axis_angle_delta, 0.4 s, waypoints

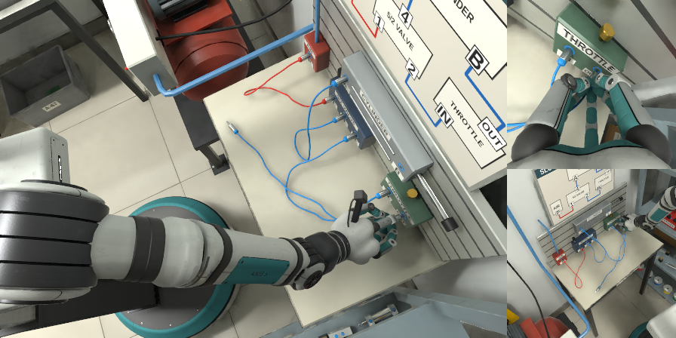R 773 -109 97, 78 17 -60, 2 -97 -25, 5, tips 0 -10 146, 10 -3 146, 5 8 145, -7 10 146, -11 -5 146. Camera 594 -171 884, -8 31 -95, 96 -23 -16

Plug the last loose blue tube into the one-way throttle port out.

position: 1.7 0.2 0.1; rotation: 0.00 0.05 1.00 1.0; gripper: 0.0; thumb: 0.0 0.4 -0.2; index: -0.6 0.2 -0.3; middle: -0.4 -0.5 -0.3; ring: 0.4 -0.7 -0.4; little: 0.6 0.4 -0.4
